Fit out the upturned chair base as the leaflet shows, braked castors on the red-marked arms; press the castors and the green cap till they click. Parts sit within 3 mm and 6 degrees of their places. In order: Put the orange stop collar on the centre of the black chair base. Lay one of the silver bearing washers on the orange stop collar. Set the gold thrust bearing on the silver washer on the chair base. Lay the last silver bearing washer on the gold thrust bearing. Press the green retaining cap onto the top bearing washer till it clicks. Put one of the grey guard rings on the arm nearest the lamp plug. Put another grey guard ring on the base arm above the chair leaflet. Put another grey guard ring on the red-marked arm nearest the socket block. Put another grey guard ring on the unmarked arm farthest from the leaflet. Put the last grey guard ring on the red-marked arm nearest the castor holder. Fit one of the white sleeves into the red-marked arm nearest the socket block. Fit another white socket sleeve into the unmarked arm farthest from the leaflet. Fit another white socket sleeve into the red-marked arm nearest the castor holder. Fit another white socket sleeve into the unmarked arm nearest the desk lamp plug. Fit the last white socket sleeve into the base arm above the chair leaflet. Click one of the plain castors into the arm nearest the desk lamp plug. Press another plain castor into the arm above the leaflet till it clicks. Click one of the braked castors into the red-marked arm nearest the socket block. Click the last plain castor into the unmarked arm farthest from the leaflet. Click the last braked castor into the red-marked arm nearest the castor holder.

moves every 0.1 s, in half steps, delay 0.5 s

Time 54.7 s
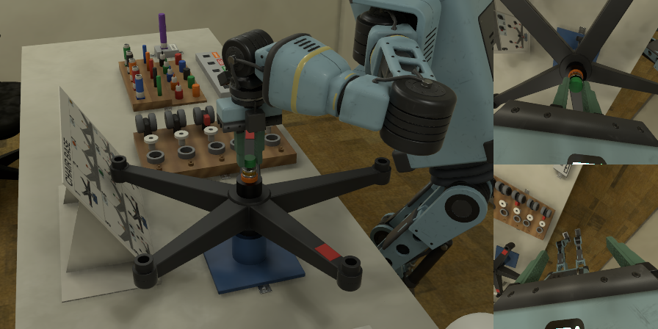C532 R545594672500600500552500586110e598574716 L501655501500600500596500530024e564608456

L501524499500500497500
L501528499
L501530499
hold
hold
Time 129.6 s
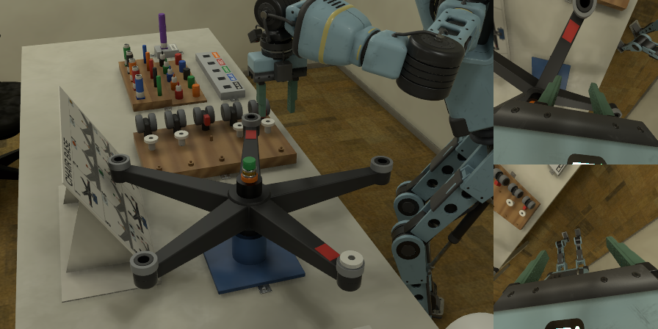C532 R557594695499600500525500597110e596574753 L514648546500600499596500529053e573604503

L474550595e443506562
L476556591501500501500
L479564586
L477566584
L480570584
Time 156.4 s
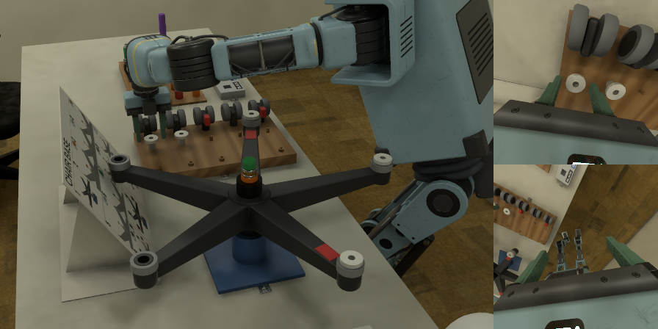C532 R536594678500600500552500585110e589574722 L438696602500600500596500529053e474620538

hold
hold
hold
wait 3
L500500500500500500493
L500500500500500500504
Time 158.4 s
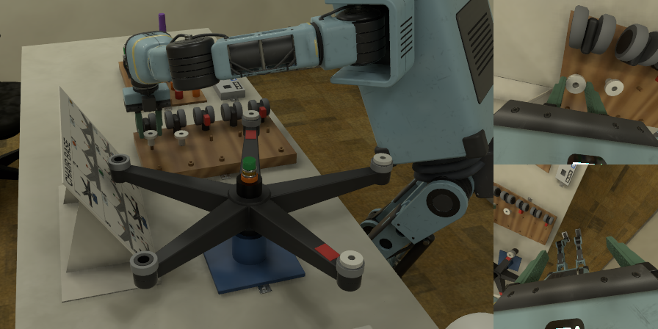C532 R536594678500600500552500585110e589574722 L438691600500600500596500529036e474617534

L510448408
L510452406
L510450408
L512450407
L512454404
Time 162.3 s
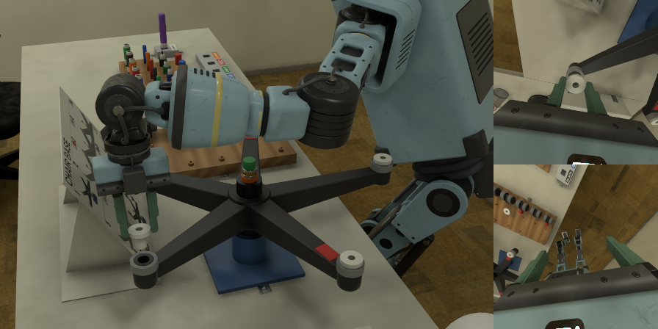C532 R536594678500600500552500585110e589574722 L457655447504599487596500529036e530610466

L501508501
L500504503
L499504501
L500506500
hold
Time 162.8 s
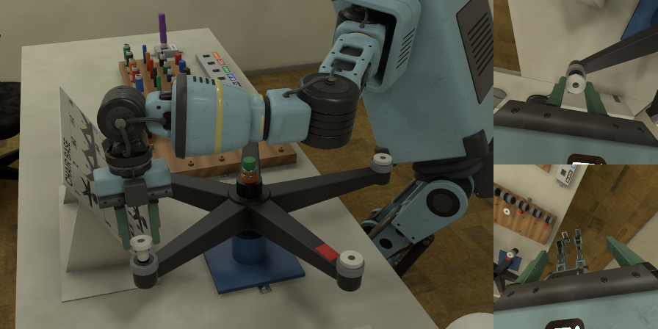C532 R536594678500600500552500585110e589574722 L458659445504599487596500529036e531610466

L500502500
hold
hold
L501506499510500505500e503512497
L502512496521500508500
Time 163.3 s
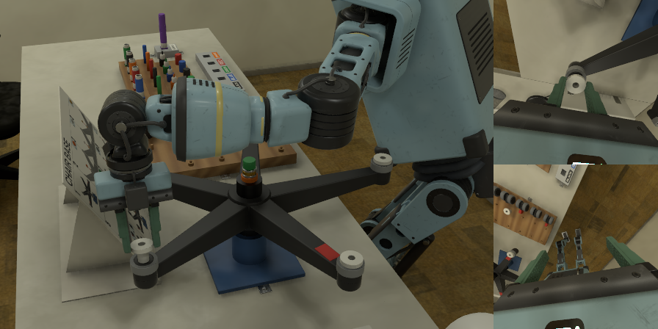C532 R536594678500600500552500585110e589574722 L458660445504599487596500529036e531610466

L502522496520500506500
L502528496511500503500
L500518500
hold
L500502500
hold
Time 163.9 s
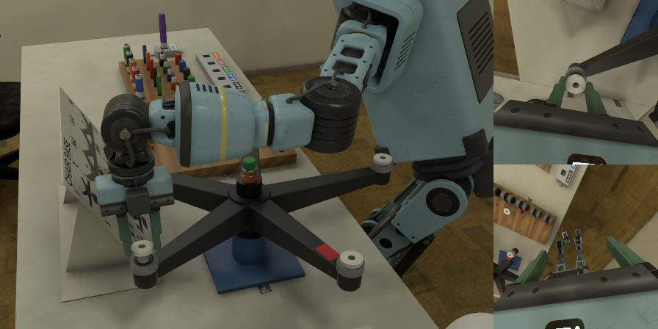C532 R536594677500600500552500585110e590574722 L458662444501600496596500529036e532612466

L500502500500500500510
hold
hold
hold
hold
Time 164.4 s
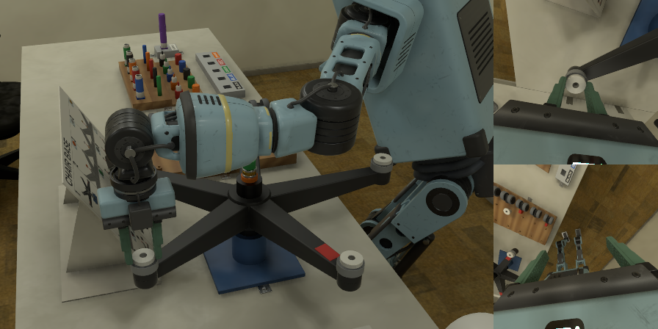C532 R536594678500600500552500585110e590574722 L458665444500600499596500529036e532613466

hold
L500486500
L500474506500500500507
L500476538
L500482574
L500486596
L499488605e507506499
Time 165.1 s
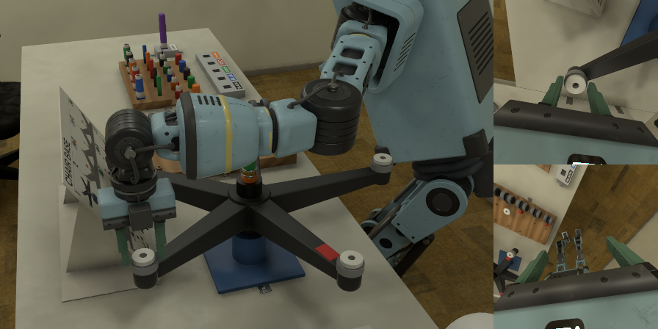C532 R536594678500600500552500585110e590574722 L458665444500600499596500529046e532613466

L499490608e499508501
L501492609e487504504
L499496610
L499502610
L499506610
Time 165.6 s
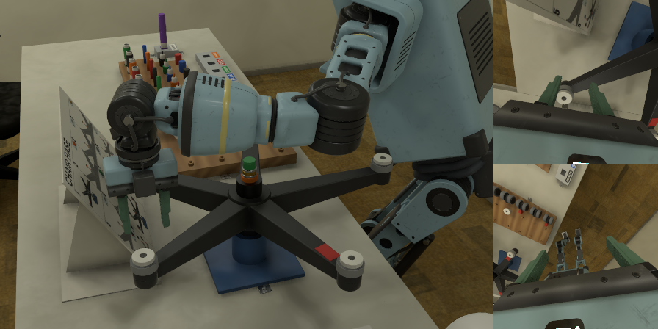C532 R536594678500600500552500585110e590574722 L458659464500600499596501529053e535613465

L501508609
L499512608
L499516608
L499520608
L499524608
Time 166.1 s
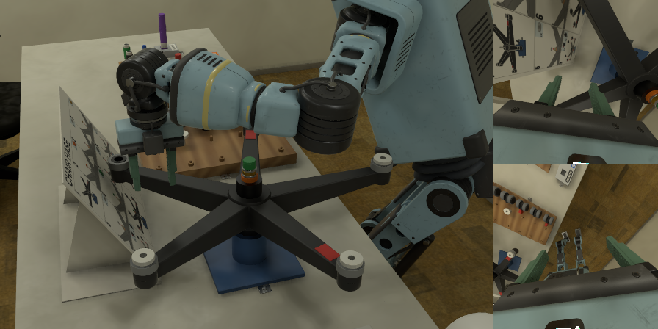C532 R536594678500600500552500585110e589574722 L458659494500600499596500529053e529612467

L501528606
L499530605
L499530605
L499530605
L499530605e433492560
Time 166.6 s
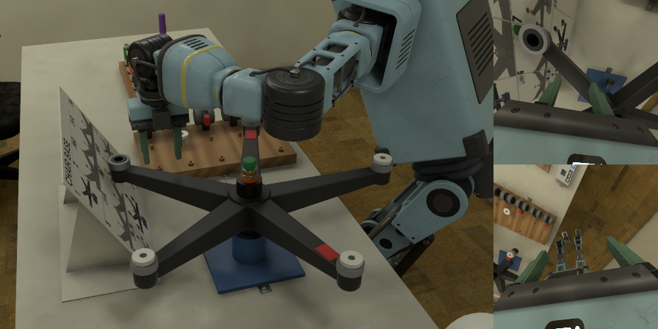C532 R536594678500600500552500585110e589574722 L458663523500600499596500529053e515609473

L499530605e437490564
L498528603e438498574
L501530603e442502579
L499530605e446504583
L499530605e452506589
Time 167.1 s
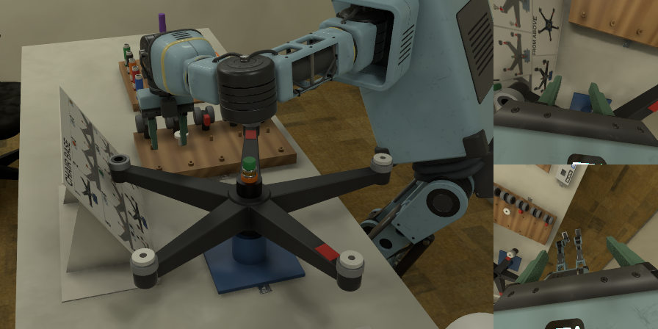C532 R536594678500600500552500585110e589574722 L458672552500600499596500529053e497608487

L499532605e457512595
L499528605e466512592
L501530598e473516591
L501524586e482514580
L501518562e490510559
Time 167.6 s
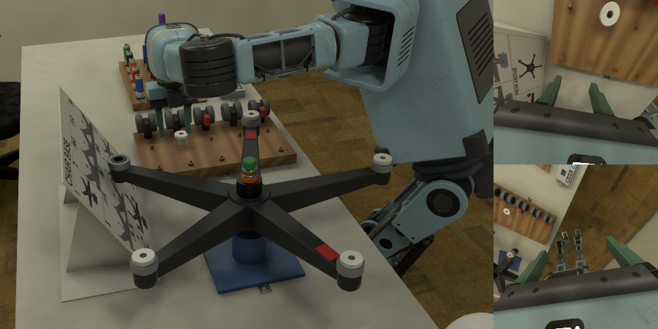C532 R536594678500600500552500585110e589575722 L457680581500600499596500529053e481609510

L499510540
L499506520
L500502508
hold
hold
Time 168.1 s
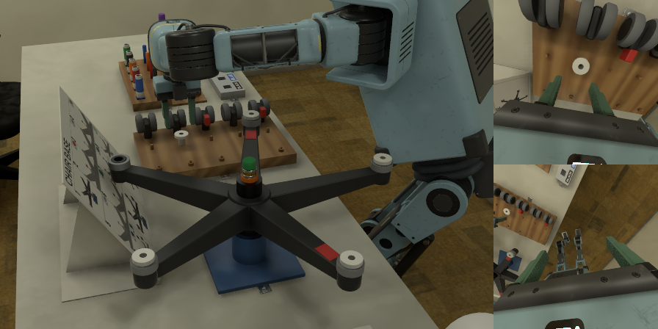C532 R536594678500600500552500585110e589574722 L457687605500600499596500529053e474612534

L500500500
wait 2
L500516500
L500532500
L499540499
L500536500503500500500
L500524500
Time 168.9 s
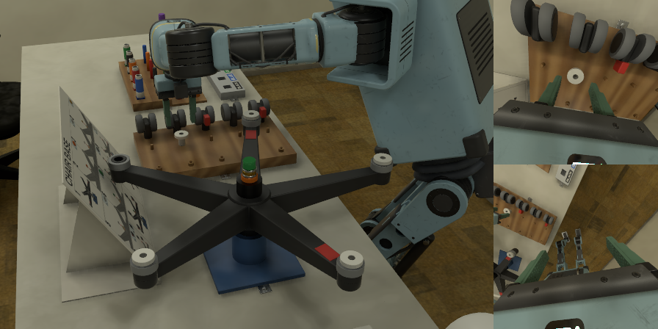C532 R536594678500600500552500585110e589574722 L457688608500600499596500529053e474613536

L500512500500500500500
L500504500
hold
L500500500500500500477
hold
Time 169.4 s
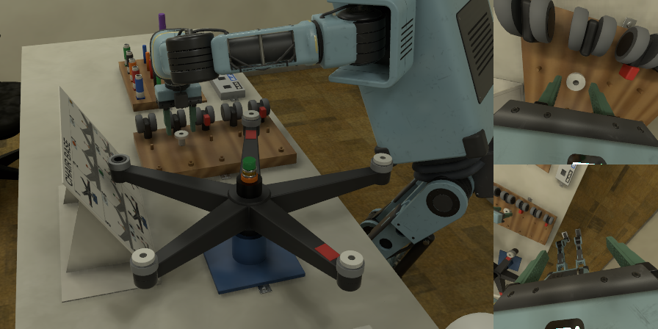C532 R536594678500600500552500585110e589574722 L457696608500600500596500529053e474617537

hold
hold
hold
hold
L500484500500500500493
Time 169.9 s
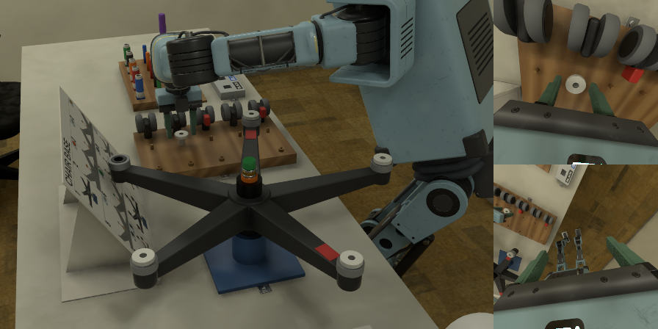C532 R536594678500600500552500585110e589574722 L457697608500600500596500529046e474618537

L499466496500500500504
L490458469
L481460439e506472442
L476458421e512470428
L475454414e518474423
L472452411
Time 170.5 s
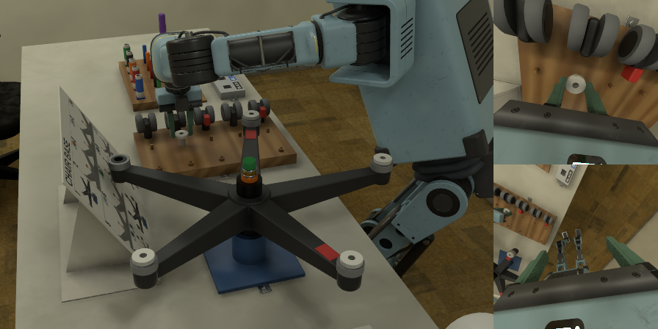C532 R536594678500600500552500585110e589574722 L457694608500600500596500529036e474616536

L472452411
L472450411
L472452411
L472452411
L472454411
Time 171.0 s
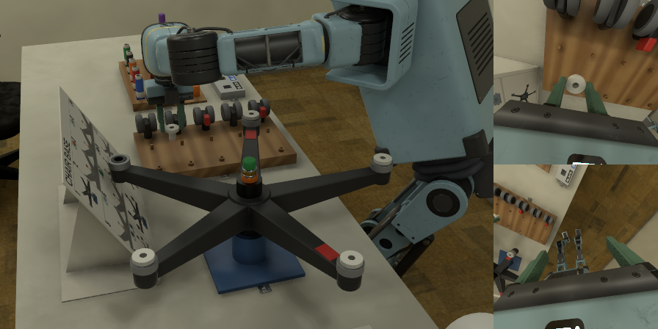C532 R536594677500600500552500585110e589574722 L452682590500600501596500529036e478609517

L472454411497500500500e530486456
L473454410496500498500
L472456409493500498500
L473464407492500497500
L472466411490500498500
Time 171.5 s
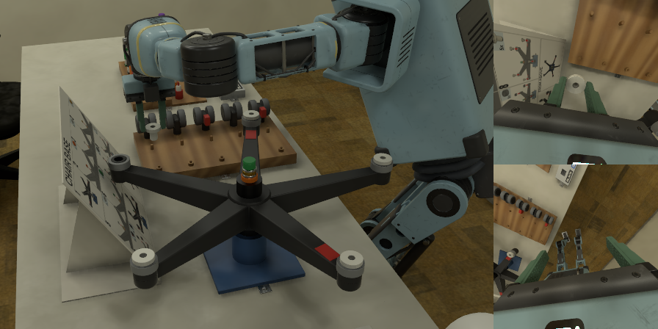C532 R536594678500600500552500585110e589574722 L444669565500600501596500529036e487606500

L476472419487500498500
L482484440489500497500
L490494463490500498500
L494498481493500498500
hold
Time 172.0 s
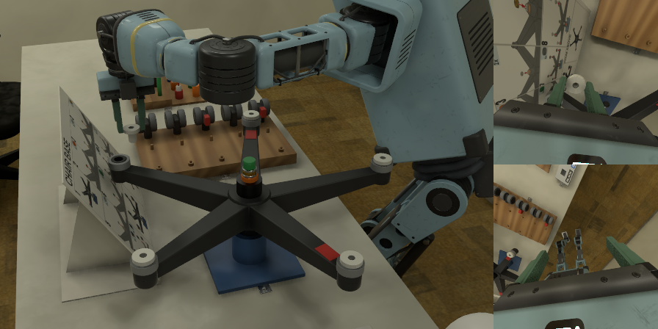C532 R536594678500600500552500585110e590574722 L437658540502600496596499529036e493604491

L500500500
hold
hold
L500500500
hold
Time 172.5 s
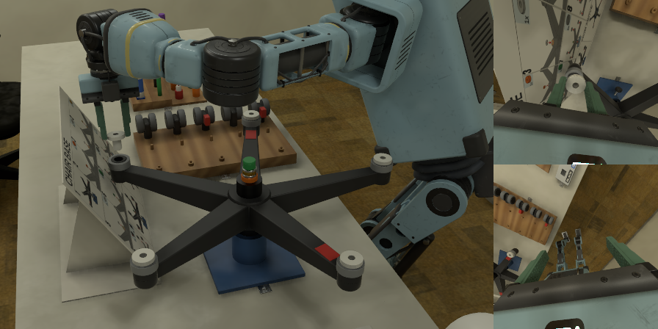C532 R536594678500600500552500585110e590574722 L433654528504599488596500529036e494604491

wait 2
L502508490497500500500
L505514482
L505516485
L502512493
L500512497
L499510499
L500508500
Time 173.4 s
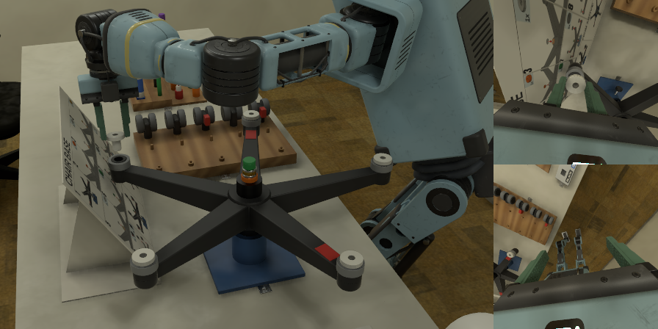C532 R536594678500600500552500585110e590574722 L433656527504599486596500529036e495605490

L500504503
L500504503
L500506500
hold
hold
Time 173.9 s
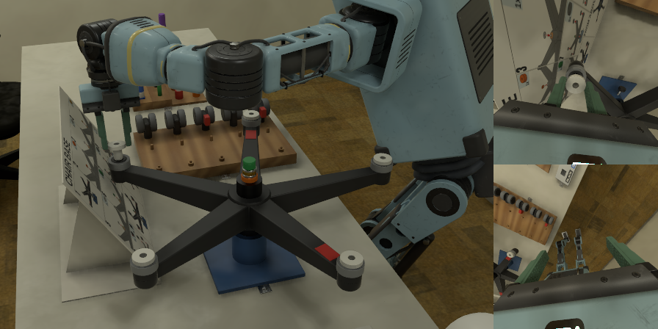C532 R536594678500600500552500585110e590574722 L434659525504599486596500529036e495605489

hold
L500506497511500503500
L502512496520500506500
L502522496520500506500
L502526496513500505500
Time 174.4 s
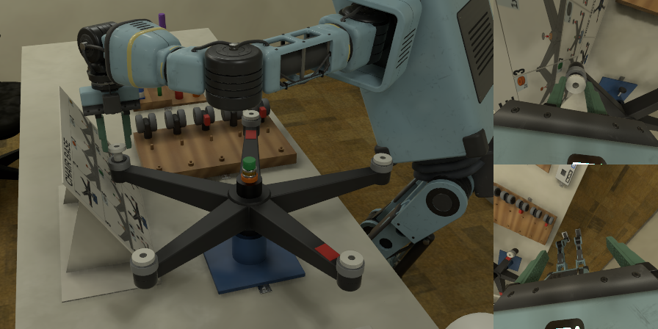C532 R536594678500600500552500585110e590574722 L434660525504599486596500529036e495606489

L501518499
hold
hold
hold
L500502500501500499510
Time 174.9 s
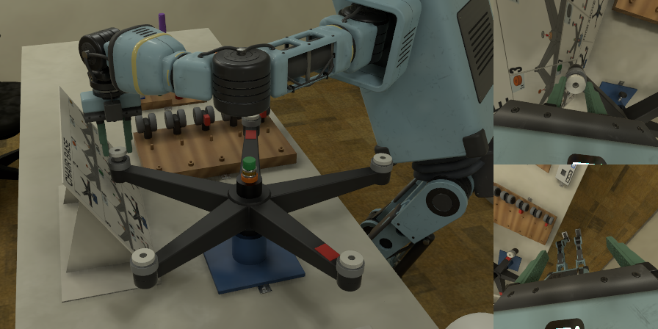C532 R536594677500600500552500585110e590574722 L434663524500600498596500529036e499607485

hold
hold
hold
hold
hold
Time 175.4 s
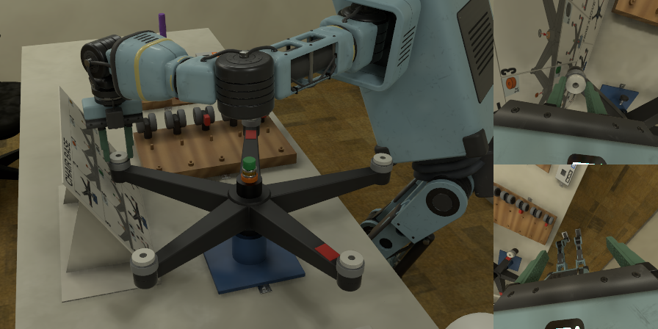C532 R536594678500600500552500585110e590574722 L434665524500600499596500529037e500607485

L499486499
L498474507500500500516
L499478540
L499490578
L498504600e459490544
L499512608e456486552
L498518609
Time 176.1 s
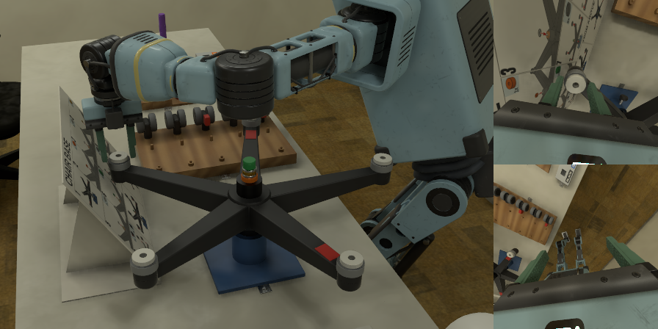C532 R536594678500600500552500585110e590574722 L434663524500600500596500529048e499607485

L498524609
L499530608
L499532608501500501500
L499534608e463504578
L499534608e466504584
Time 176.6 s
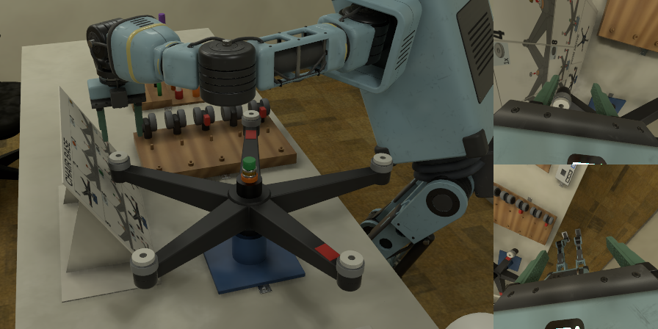C532 R536594678500600500552500585110e589574722 L434663548500600500596500529062e488605498

L499534605e470510588
L499534605e477516590
L498532606e481516597
L499534605e488520599
L499534602e495522600
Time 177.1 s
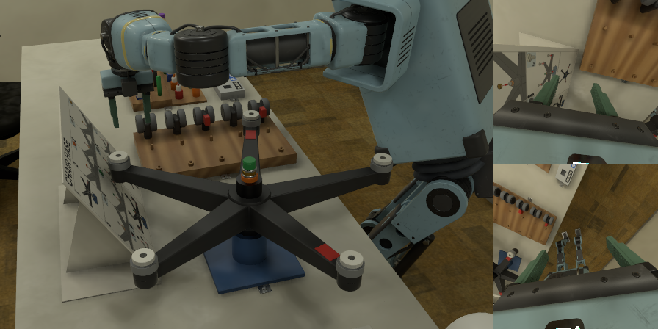C532 R536594677500600500552500585110e589574722 L433671578500600500596500529062e478606519

L498528592
L501522565
L500514541
L498506521
hold
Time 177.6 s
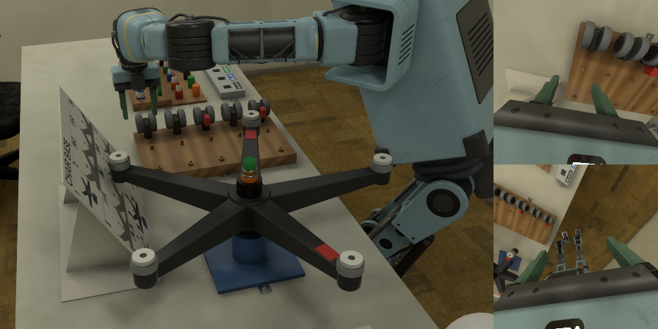C532 R536594678500600500552500585110e589574722 L433680607500600500596500529062e473611546

hold
L500500500
hold
hold
hold
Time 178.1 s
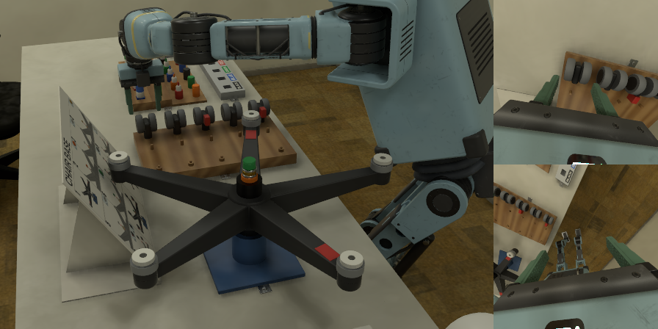C532 R536594678500600500552500585110e589574722 L433685620500600500596500529062e474614557

L500516500
L500536500
L501550501
L501552501500502500500
L500542500
L500528500500500500500
L500512500
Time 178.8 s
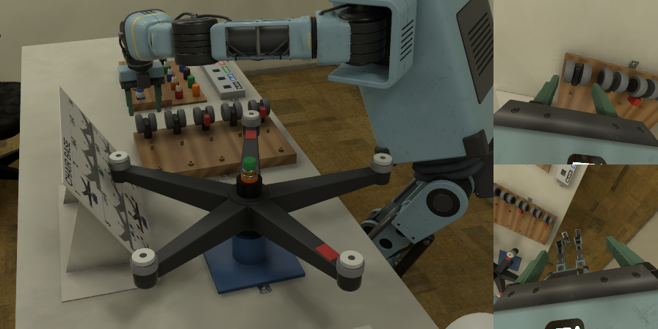C532 R536594678500600500552500585110e589574722 L433688620500600500596500529062e475616558

hold
L500500500
L500500500500500500476
hold
hold
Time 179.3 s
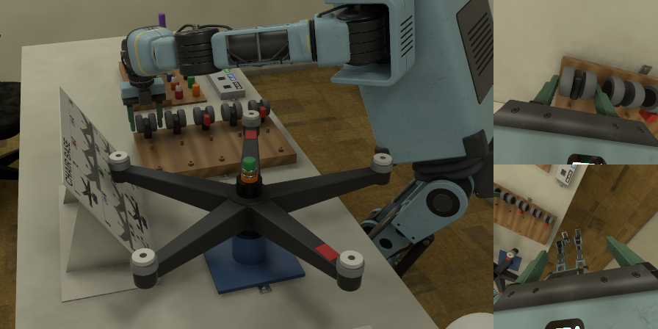C532 R536594678500600500552500585110e589574722 L433698620500600500596500528062e476622560

hold
hold
hold
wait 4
L500490500
L500480500
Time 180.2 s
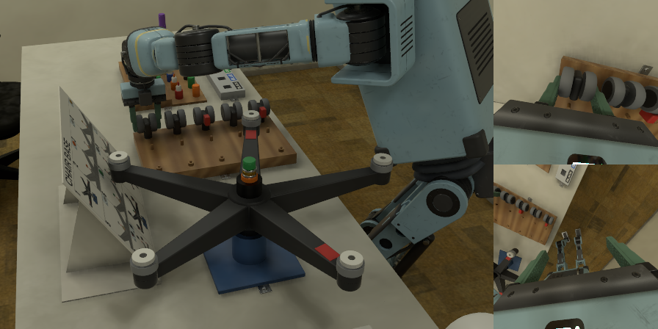C532 R536594678500600500552500585110e589574722 L433698620500600500596500528051e476622560

L500462500e495474494
L500452494e492466486
L504450466
L508456432
L510454411
L513454403
L513452403
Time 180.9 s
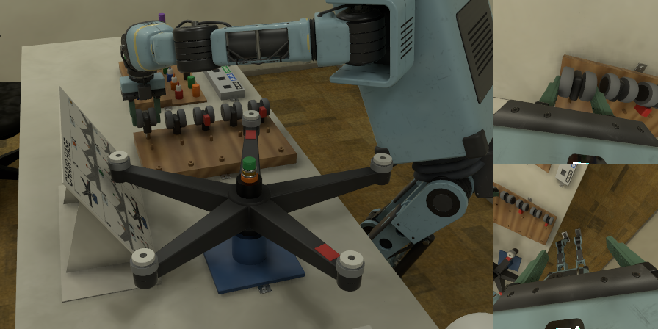C532 R536594678500600500552500585110e589574722 L433691620500600500596500528051e475617558

L512452404e516472406
L512452401e523472407
L512452401e528476410
L515454401
L513452403
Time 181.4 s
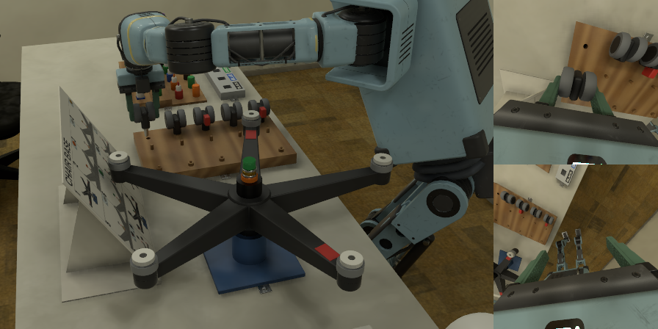C532 R536594677500600500552500585110e589575722 L436678597500600500596500528051e474609532

L512454401
L512456401
L513458400
L515462399
L513466397
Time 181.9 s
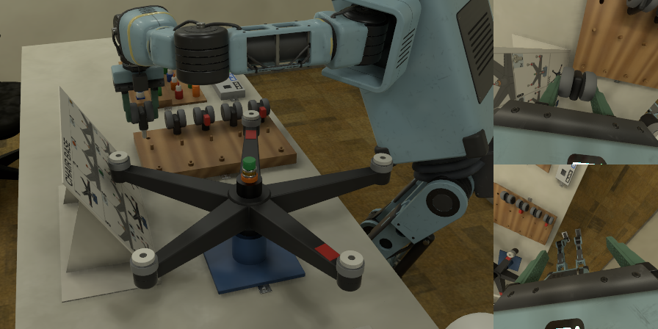C532 R536594678500600500552500585110e589574722 L440665570500600500596500528051e483604507

L512470396
L513474394
L515478393
L513482394
L513486394
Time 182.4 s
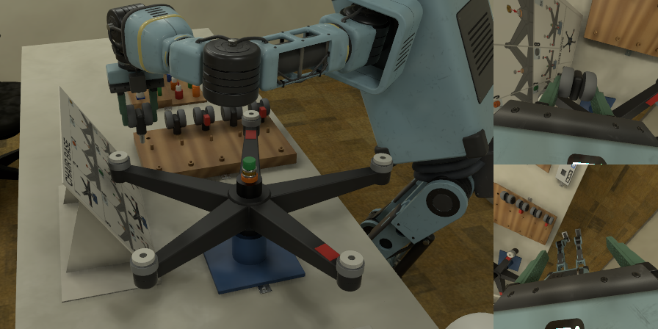C532 R536594678500600500552500585110e589574722 L443655542500600500596500528051e497605487

L515490393e551520469
Re499504501 L515494393e548524475
L515496393
L513496394
L515502390
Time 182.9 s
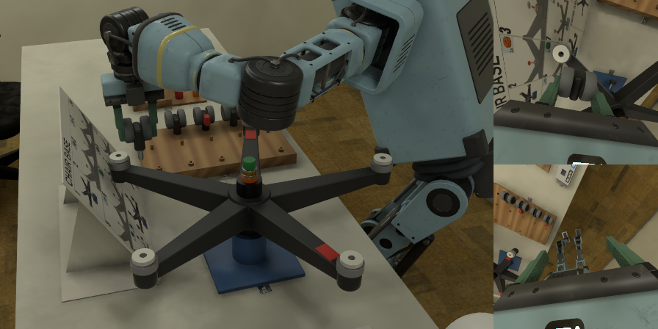C532 R536594678500600500552500585110e589574722 L447649513500600501596500528051e512608475

L513500391
L513498391
L515498393
L515500399
L511500410
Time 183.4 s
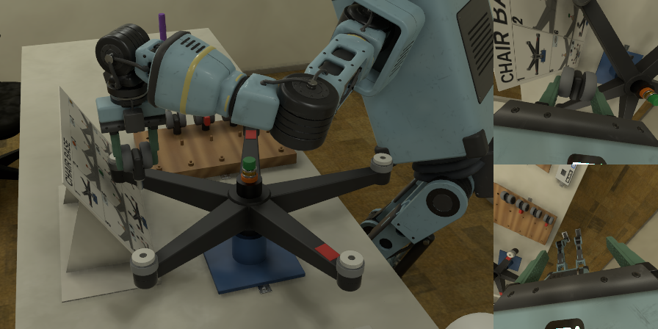C532 R536594678500600500552500585110e589575722 L451648483500600501596500528051e524613469

L508498435
L504498461
L501498480
L500500492
hold
